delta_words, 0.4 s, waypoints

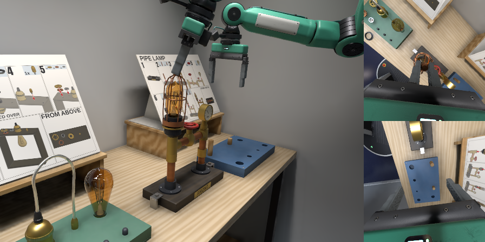R 155 117 936, 0 100 0, -83 0 56, 100. L -8 65 707, -33 94 3, 7 0 100, 17. Base. Camera 427, 1 27 96, 100 -5 0

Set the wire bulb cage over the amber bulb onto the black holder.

R right 0 L right 1 up 22 away 1 tipaway 0 close 17 B500500500
